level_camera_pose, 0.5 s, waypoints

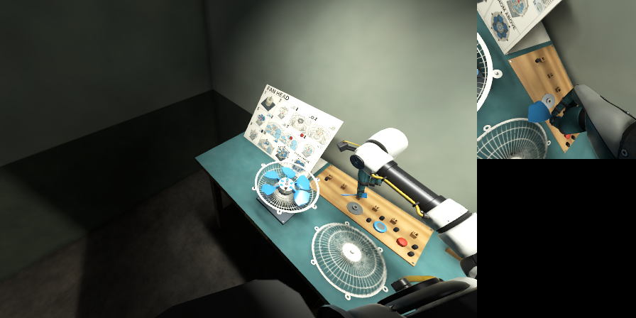R 422 572 386, -6 89 -46, 50 42 76, 0, tips 15 40 124, 16 54 126, 7 44 65, -9 41 59, -20 38 54. Base. Head -15 46. Camera 708, 0 72 69, 100 0 0
R606643347494589454550542576000t500500500i500500500m500500500r500500500l500500500 B500500500 E500500

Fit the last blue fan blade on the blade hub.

R583633344498583444471553580000t501511496i502489495r500499500l500501500 E504500
